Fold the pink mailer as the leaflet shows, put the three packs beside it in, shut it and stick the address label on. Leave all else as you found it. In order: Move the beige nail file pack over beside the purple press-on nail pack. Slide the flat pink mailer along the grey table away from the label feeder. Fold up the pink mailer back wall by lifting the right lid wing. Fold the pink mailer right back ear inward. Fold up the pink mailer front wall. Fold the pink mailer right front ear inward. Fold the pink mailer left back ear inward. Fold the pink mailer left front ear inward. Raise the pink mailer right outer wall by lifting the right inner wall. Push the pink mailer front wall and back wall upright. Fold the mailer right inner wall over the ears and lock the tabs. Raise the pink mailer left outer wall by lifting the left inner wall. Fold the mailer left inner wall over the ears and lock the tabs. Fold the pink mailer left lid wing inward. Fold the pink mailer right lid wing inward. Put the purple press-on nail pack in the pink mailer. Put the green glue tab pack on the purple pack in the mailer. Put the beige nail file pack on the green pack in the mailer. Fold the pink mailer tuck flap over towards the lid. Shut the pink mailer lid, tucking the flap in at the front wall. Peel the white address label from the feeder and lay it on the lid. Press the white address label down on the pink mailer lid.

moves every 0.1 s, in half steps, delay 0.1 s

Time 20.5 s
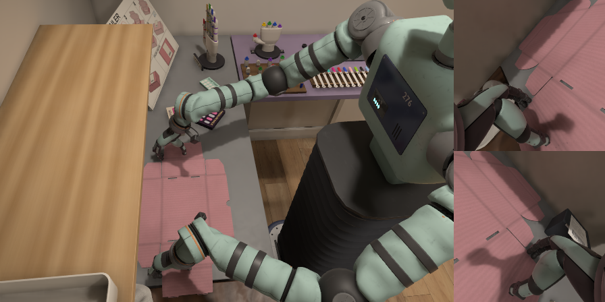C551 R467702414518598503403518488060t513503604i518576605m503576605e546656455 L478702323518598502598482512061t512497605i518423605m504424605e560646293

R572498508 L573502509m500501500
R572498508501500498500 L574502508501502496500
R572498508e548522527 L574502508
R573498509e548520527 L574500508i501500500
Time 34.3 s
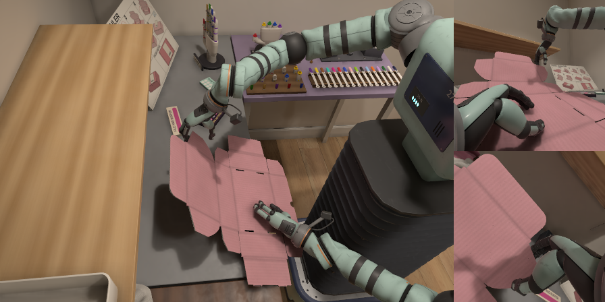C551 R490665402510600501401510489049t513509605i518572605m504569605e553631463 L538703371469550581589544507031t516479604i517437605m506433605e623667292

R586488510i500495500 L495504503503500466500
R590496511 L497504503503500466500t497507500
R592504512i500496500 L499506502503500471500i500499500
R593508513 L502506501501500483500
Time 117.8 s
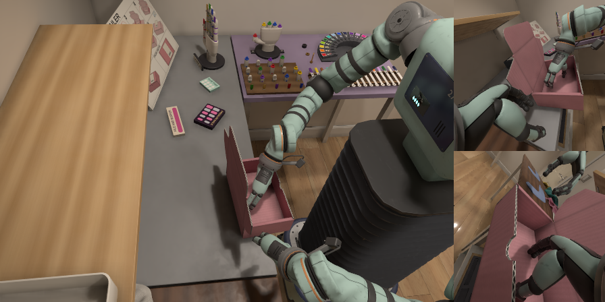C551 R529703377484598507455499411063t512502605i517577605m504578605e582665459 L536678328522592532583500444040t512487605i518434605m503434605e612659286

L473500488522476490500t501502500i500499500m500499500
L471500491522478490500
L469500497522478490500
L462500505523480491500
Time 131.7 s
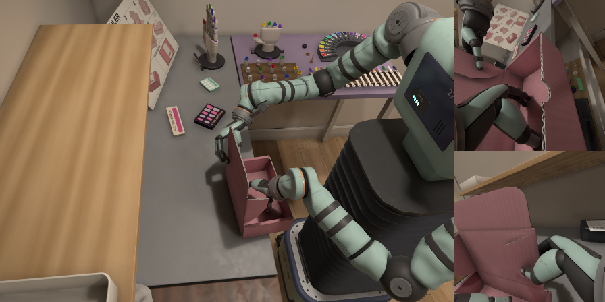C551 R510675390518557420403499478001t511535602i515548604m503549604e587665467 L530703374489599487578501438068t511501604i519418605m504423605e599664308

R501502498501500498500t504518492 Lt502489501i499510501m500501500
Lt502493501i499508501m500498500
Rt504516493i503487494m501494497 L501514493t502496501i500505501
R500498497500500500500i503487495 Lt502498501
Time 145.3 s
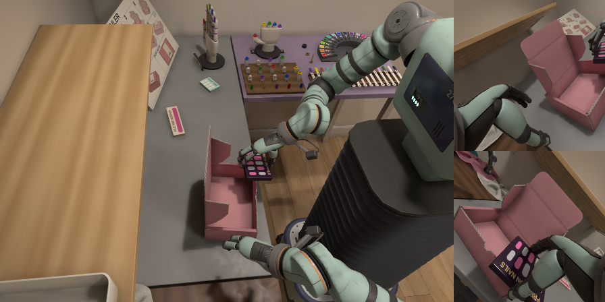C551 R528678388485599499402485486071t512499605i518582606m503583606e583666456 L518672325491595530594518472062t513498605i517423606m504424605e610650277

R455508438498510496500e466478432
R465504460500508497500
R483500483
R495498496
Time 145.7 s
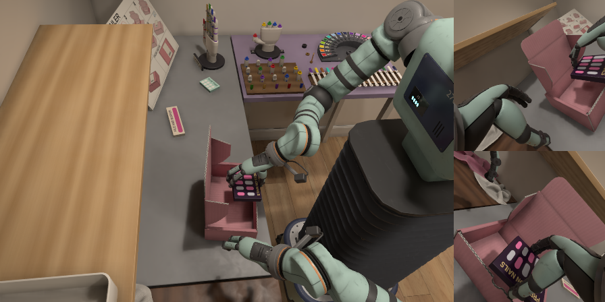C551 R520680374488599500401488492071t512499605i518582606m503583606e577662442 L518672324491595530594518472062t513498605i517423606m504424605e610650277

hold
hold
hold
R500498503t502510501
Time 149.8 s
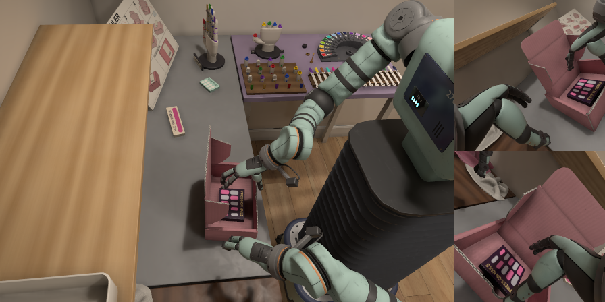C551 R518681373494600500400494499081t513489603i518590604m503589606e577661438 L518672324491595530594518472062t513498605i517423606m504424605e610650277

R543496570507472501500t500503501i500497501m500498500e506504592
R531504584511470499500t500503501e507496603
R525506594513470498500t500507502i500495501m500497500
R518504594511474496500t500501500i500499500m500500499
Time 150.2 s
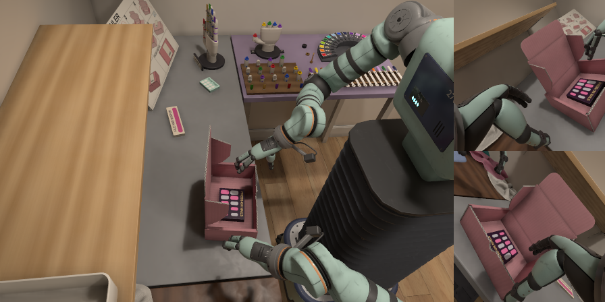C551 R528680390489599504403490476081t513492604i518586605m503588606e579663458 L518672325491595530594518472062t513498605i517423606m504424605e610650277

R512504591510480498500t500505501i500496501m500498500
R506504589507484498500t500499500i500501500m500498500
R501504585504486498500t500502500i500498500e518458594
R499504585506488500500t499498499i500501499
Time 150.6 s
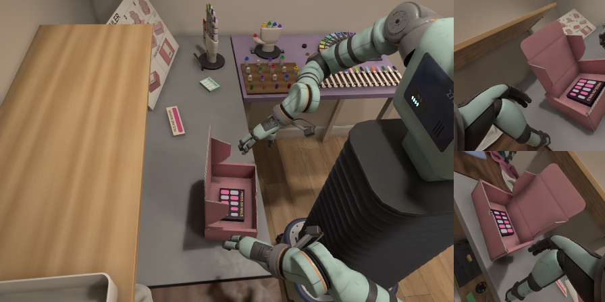C551 R530681407489599508408493462076t513496605i518583606m503586605e584658480 L518672325491595530594518472062t513498605i517423606m504424605e610650277

R497504584506488500500
R494502581504488498500
R493502583504490501500t500501500i500499500m500498500
R490504583504490501500t500505501i500496501
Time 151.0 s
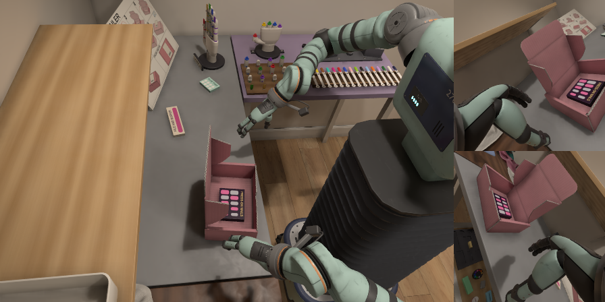C551 R529682428489599510412495452077t512494604i518584605m503585605e589647498 L518672325491595530594518472062t513498605i517423606m504424605e610650277

R487504583504490498500t500502500i500498500
R486504582504490498500
R481502581504492501500i500501500
R478502581504492501500t500499500
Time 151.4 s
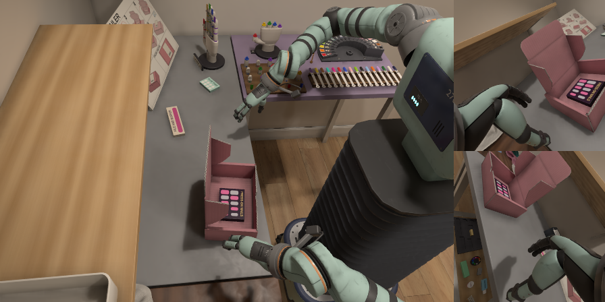C551 R526684447488598512416497445073t513497604i518582605m503583605e596634510 L518672325491595530594518472062t513498605i517423606m504424605e610650277

R477502580503492500500
R474504580503494500500
R470504582504494501500
R466504581503494500500
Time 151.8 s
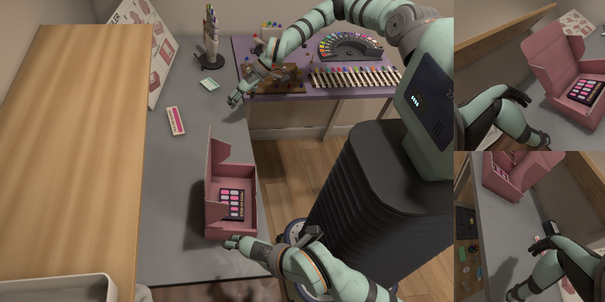C551 R520685465487598514419498441074t512496604i518582606m503583605e599623516 L518672325491595530594518472062t513498605i517423606m504424605e610650277

R463502581503494500500t500502500i500498500m500498500
R458502580t500505501
R456504580503496500500t500501500i500499500
R450504581t500503500i500499500m500499500
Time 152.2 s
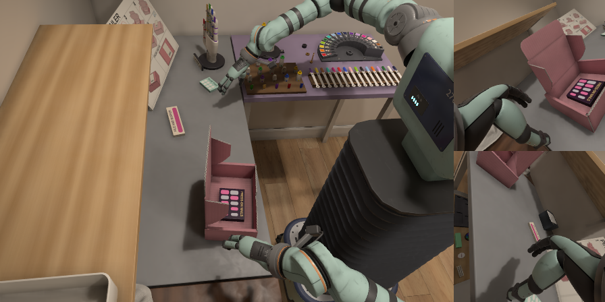C551 R511686484487598515422499438069t513499605i517581606m504581605e597616517 L518672325491595530594518472062t513498605i517423606m504424605e610650277

R447502578502498501500t500499500i501500500
R447502573503498503500t500499500i501500500
R450502565i500501500
R468500541
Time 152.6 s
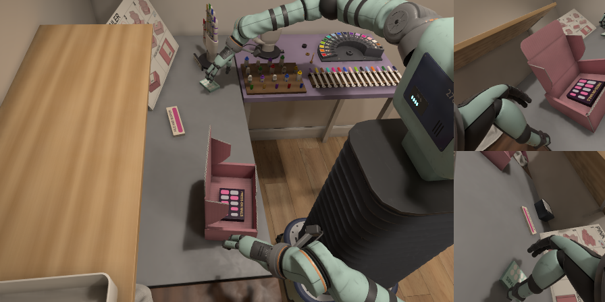C551 R500688500486598515423499437069t513499605i518580606m504581605e591621514 L518672325491595530594518472062t513498605i517423606m504424605e610650277

R487500518
R498498506
R501496498501500498500
R503496497
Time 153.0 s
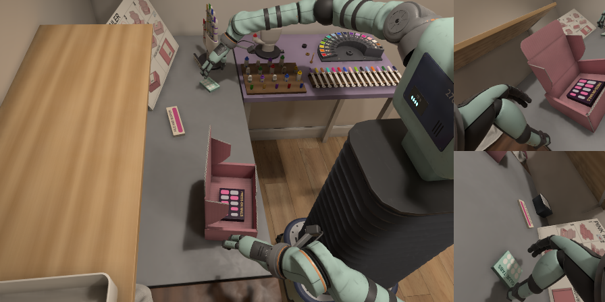C551 R495688506486598516423500436070t512498605i518581606m504581605e587625510 L518672325491595530594518472062t513498605i517423606m504424605e610650277

hold
hold
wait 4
R501496498e500514494
R500496497e505534488
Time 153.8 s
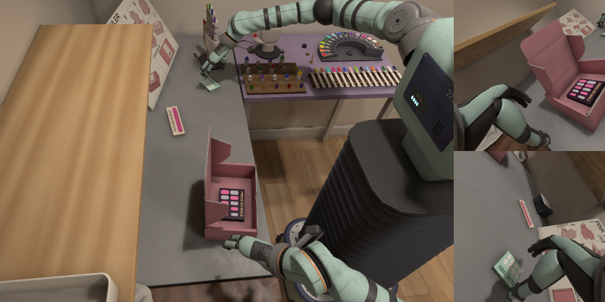C551 R495688506487598516423500436070t512498605i518581606m504581605e587624510 L518672325491595530594518472062t513498605i517423606m504424605e610650277

R501496498e507548482
Re507554477
Re502554470
Re498554465
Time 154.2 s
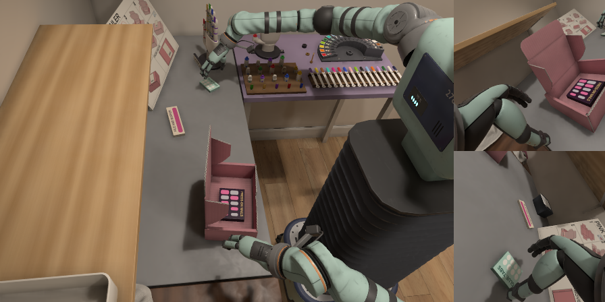C551 R495688505487598516423500436070t512498605i518581606m504581605e588634507 L518672325491595530594518472062t513498605i517423606m504424605e610650277

Re494550461
R501496498502500501500e491548455
Re486544452
R503496500e487528463
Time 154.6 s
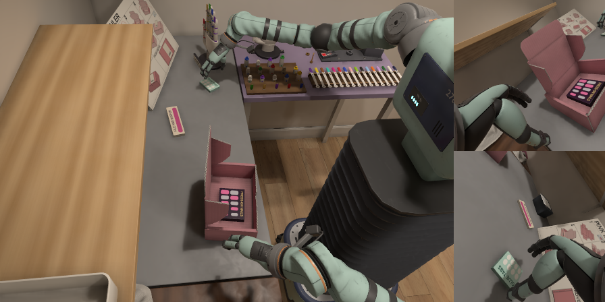C551 R495688506487598516423500436070t512498605i518581606m504581605e588645499 L518672325491595530594518472062t513498605i517423606m504424605e610650277

hold
R501496498
hold
hold
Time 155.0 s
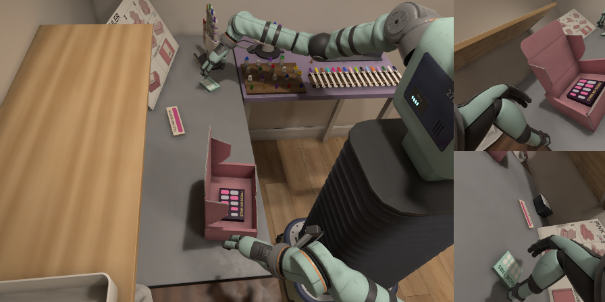C551 R495688506487598516423500436070t512498605i518581606m504581605e586649494 L518672325491595530594518472062t513498605i517423606m504424605e610650277

R492526501
R480554502
R486552501
R497538500
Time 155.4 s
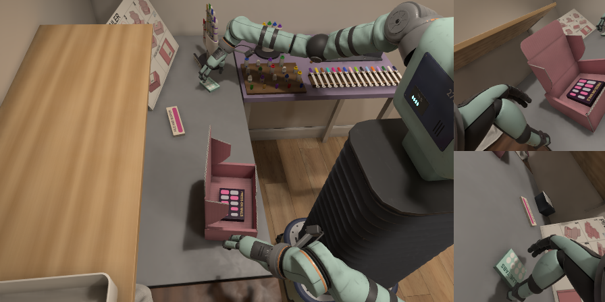C551 R493693506487598516423500436070t512498605i518581606m504581605e583649492 L518672325491595530594518472062t513498605i517423606m504424605e610650277

R501528498
R504518498
R504506498
hold
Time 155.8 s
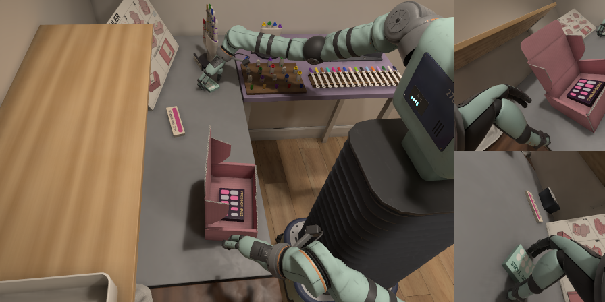C551 R492702506487598516423500436070t512498605i518581606m504581605e581649489 L518672325491595530594518472062t513498605i517423606m504424605e610650277

hold
Rt500501500i500498500m500498500
Rt500502500i500499500m500499500
Rt500506501i500496501m500498500
Rt500499500i500501500m500499500
Rt500503500i500498500m500498500
Rt500498499i500501499m500499500
Rt501500500i500501500m500499500
Rt500505500i500497500m500498500
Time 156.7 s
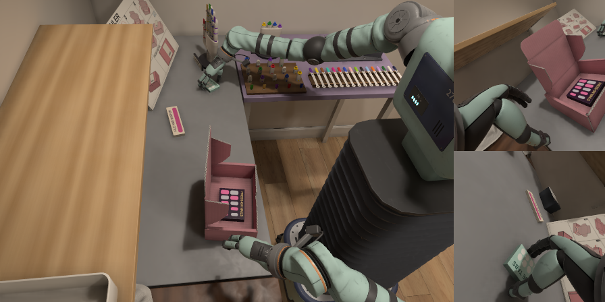C551 R492703506487598516423500436065t513501605i518579606m504578605e581649489 L518672325491595530594518472062t513498605i517423606m504424605e610650277

Rt500502500i500498500
Ri500499500m500499500
Rt500505500i500497500m500497500
Rt500499500i500501500m500499500
Rt500504500i500497500m500498500
Rt500500499i500497500m500498500
Rt500501500i500499500m500499500
Rt500506500i500497500m500497500
Rt500502500i500497500m500496500
Rt500503500m500496500
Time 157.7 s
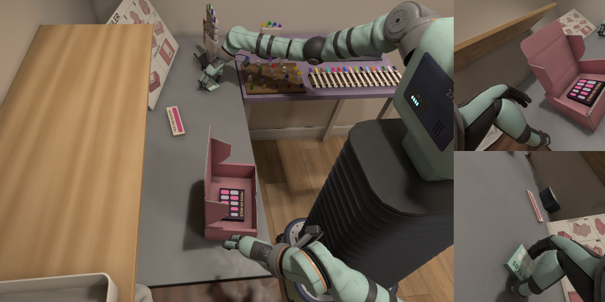C551 R492703506487598516423500436054t513507605i518574606m504574605e581649489 L518672325491595530594518472062t513498605i517423606m504424605e610650277

Ri500497500m500497500
Rt500503500i500499500m500499500
Rt500507500i500497500m500498500
Rt500511499i500495500m500497500
hold
Rt500510498i500493499m500494499
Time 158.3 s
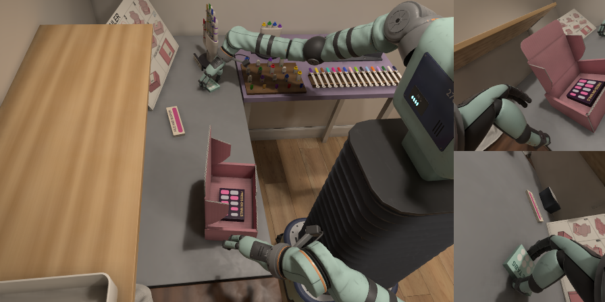C551 R492703506487598516423500436046t513511605i518570606m504570606e581649489 L518672325491595530594518472062t513498605i517423606m504424605e610650277

Rt501510499m500493499
Ri500493499
Rt501511499m500495499
hold
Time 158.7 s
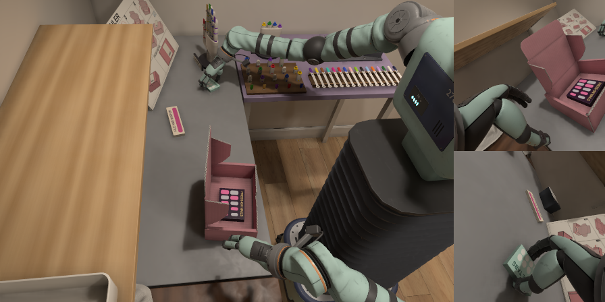C551 R492703506487598516423500436045t513511605i518569605m504569605e581649489 L518672325491595530594518472062t513498605i517423606m504424605e610650277

hold
R503478500
R507458501
R517438499
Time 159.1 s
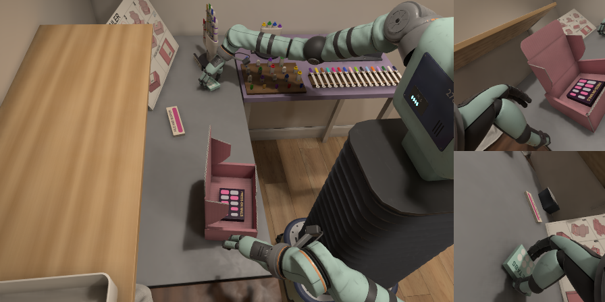C551 R492700506486598516423500436045t513511605i518569605m504569605e582649490 L518672325491595530594518472062t513498605i517423606m504424605e610650277

R524428497
R529446490
R530470483
R530480473
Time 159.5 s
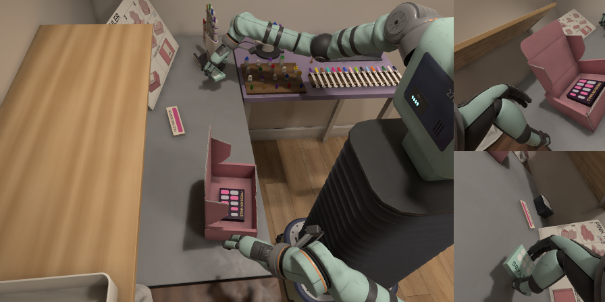C551 R497688505486598517423500436045t513511605i518569605m504569605e588650495 L518672325491595530594518472062t513498605i517423606m504424605e610650277

R534482463497502500500
R536486454497504500500
R537486447e535524493
R537486437499504502500
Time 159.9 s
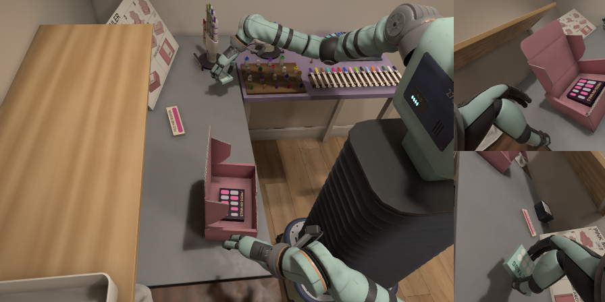C551 R504685496486598516422499438045t513511605i518569605m504569605e597653496 L518672325491595530594518472062t513498605i517423606m504424605e610650277

R537488432499504502500
R536490426497504500500
R537492419497506500500
R537492413499506502500e520528473
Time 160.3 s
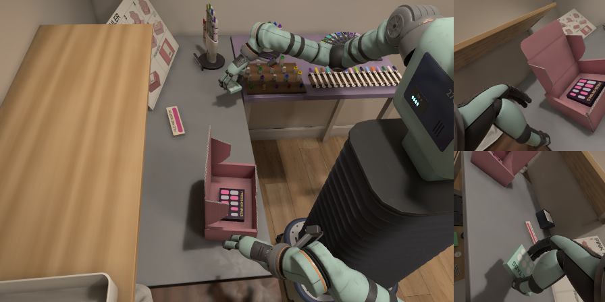C551 R511683482486598516420498440045t513511605i518569605m504569605e605658494 L518672325491595530594518472062t513498605i517423606m504424605e610650277

R535492409499506502500e516530466
R533492408497506500500e511528462
R533492405496508502500
R530492402497508503500
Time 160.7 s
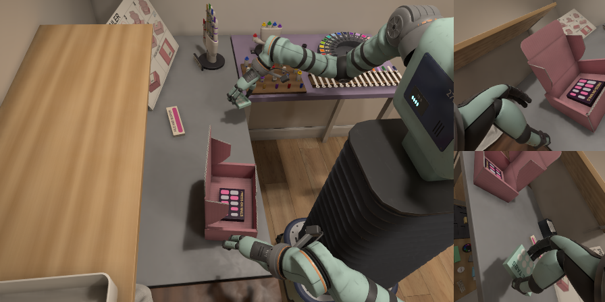C551 R520682460486598516416497445045t513511605i518569605m504569605e609665487 L518672325491595530594518472062t513498605i517423606m504424605e610650277

R529492401499508502500
R526494401499510502500e496530431
R523494402497510503500
R520494402497510503500
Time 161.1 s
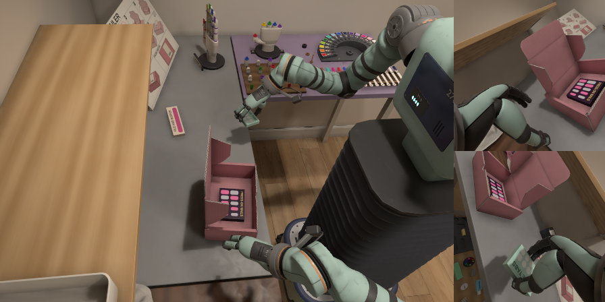C551 R525681437485598516412494452045t513511605i518569605m504569605e609671474 L518672325491595530594518472062t513498605i517423606m504424605e610650277

R516492404497510503500
R513492407497510503500e480506446
R509492408497512503500e466498466
R503492413497514503500e455492473
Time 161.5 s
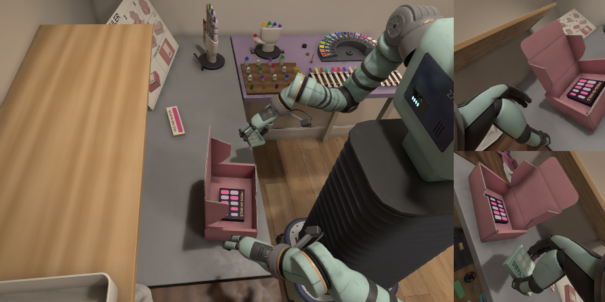C551 R528680416484597516409491460045t513511605i518569605m504569605e607675459 L518672324491595530594518472062t513498605i517423606m504424605e610650277

R500492416498518506500e446488470
R494494414496526507500e444484458
R490494413496532507500e443480441
R485494412498528506500e447476429
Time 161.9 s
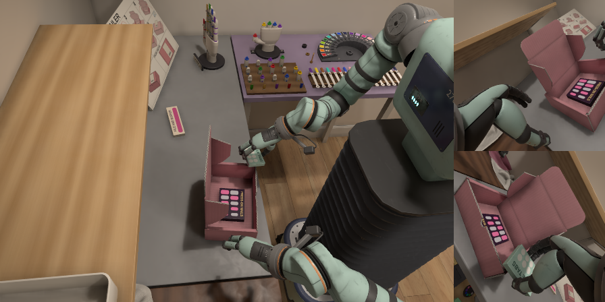C551 R527679396482597518404487476045t513511605i518569605m504569605e596672451 L518672325491595530594518472062t513498605i517423606m504424605e610650277

R479498414499520502500e461476420
R472504419497512497500e462470424
R470510430498508496500e453464444
R479508456498504496500e458468470
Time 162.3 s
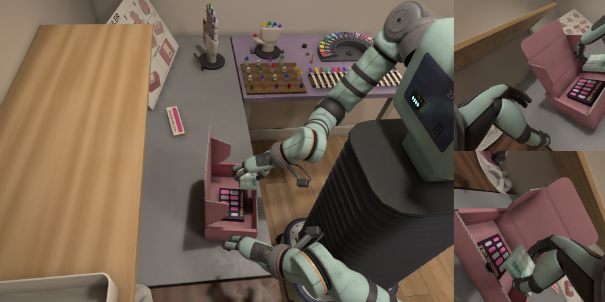C551 R522679379484597520402486490045t513511605i518569605m504569605e586667434 L518672324491595530594518472062t513498605i517423606m504424605e610650277

R489502483e475482489
R495498496498500499500e487492497
Re494496500
Rt499512498
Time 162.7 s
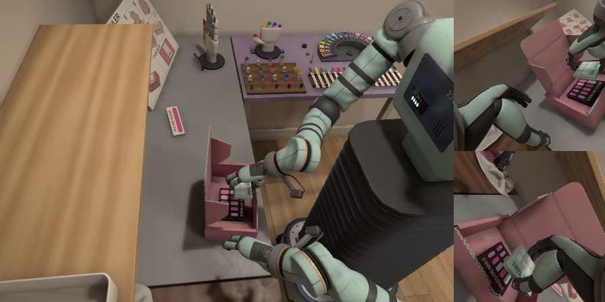C551 R519681373487597520401488492045t513511605i518569605m504569605e580662430 L518672325491595530594518472062t513498605i517423606m504424605e610650277

hold
hold
hold
R502498504
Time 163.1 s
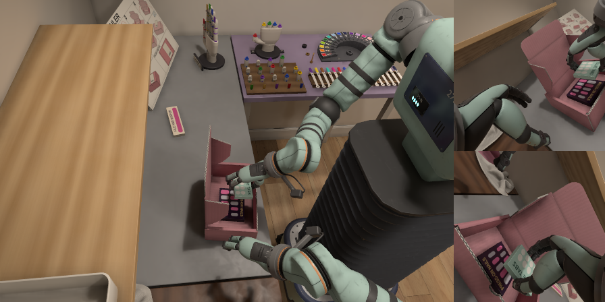C551 R519681372487597520401488492045t512512604i518569605m504569605e580662430 L518672324491595530594518472062t513498605i517423606m504424605e610650277

R502498507
Rt501511499m500495499
hold
hold
R481516494501508493500e474480491
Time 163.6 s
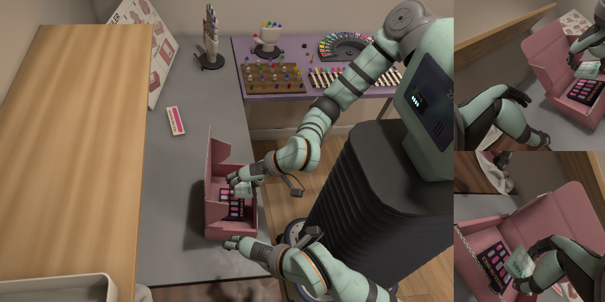C551 R519681373487597520401488492045t512511604i518569605m504569605e580662430 L518672324491595530594518472062t513498605i517423606m504424605e610650277

R464538490500516487500e450460484
R467552496500516484500e458462488
R479556500499512486500e477478491
R493546502e491492495
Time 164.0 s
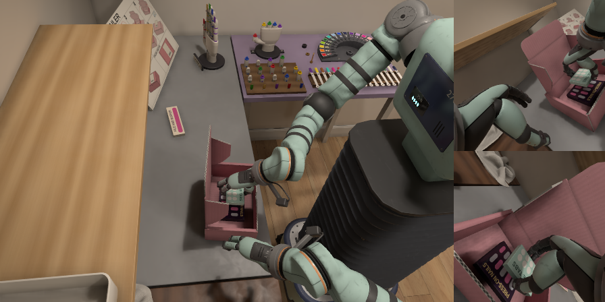C551 R514687372495598521400495500045t512511604i518569605m504569605e573656428 L518672324491595530594518472062t513498605i517423606m504424605e610650277

R500530503498500499500
R503518503
R503510503
R502504501
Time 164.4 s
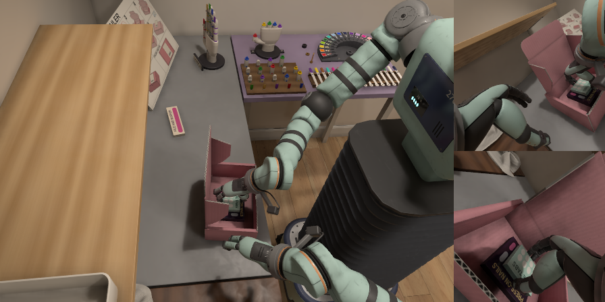C551 R512697372500598521400500503045t512511604i518569605m504569605e572655427 L518672324491595530594518472062t513498605i517423606m504424605e610650277

Rt501509499i500496500m500496499
Rt500503500i500499500m500499500
Rt500499500i500501500m500501500
Rt500499500i500501500m500501500
Rt500498500i500502500m500502500
Rt500498500i500502500m500502500
Ri500502500m500502500
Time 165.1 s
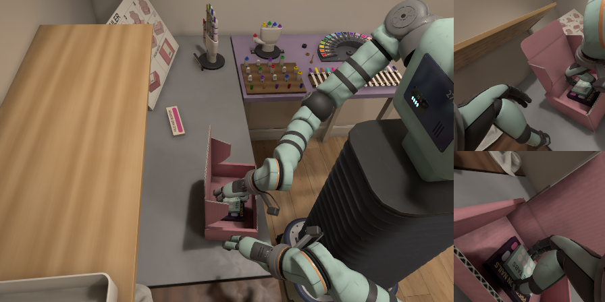C551 R512698372500598521400500503050t512509604i518571605m503571605e572655427 L518672324491595530594518472062t513498605i517423606m504424605e610650277

Rt500498500i500501500m500501500
Rt500497500i500502500m500502500
Rt501496500i500502500m500502500
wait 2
R502494504t500498500i500502500m500502500
Rt500497500i500504500m500504500
R502496501t500497500
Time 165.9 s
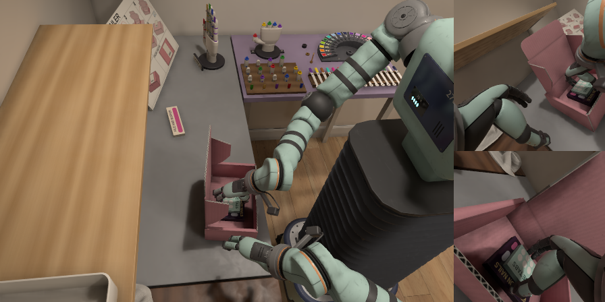C551 R512698372500598521400500503058t513504604i518574605m503574605e572655428 L518672324491595530594518472062t513498605i517423606m504424605e610650277

Ri500502500
R502496501
hold
hold
R506454502
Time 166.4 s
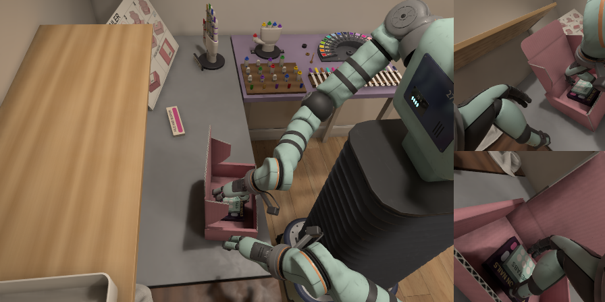C551 R512698372500598521400500503064t513501604i518577605m503578605e572655428 L518672324491595530594518472062t513498605i517423606m504424605e610650277

R512416502497500500500
R520422507488498505500
R528440516478494510500e515524541
R536458525473490514500e518530565
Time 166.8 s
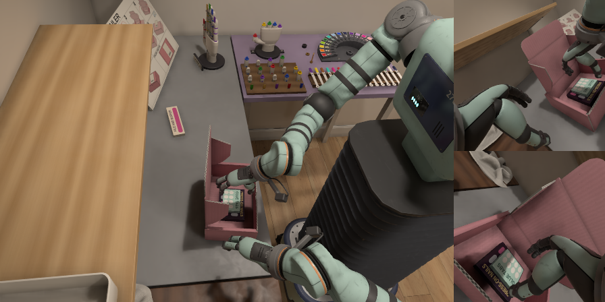C551 R515684372497599514400497502064t513501604i518578605m503578605e574657429 L518672324491595530594518472062t513498605i517423606m504424605e610650277

R543474533477486515500 L502496504
R552490557487480512500e522524597
R557500575498476509500e521516615
R542504580502480504500e520504603
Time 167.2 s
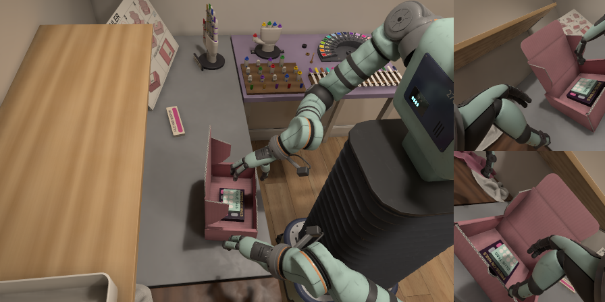C551 R525679381486599500401486490064t513501604i518577605m503578605e579664446 L518672325491595530594518472062t513498605i517423606m504424605e610650277

R520504575502488501500e516496587
R507504569500492500500e514488577
R504504566501492498500e513484571
R501502564501494498500e513480568
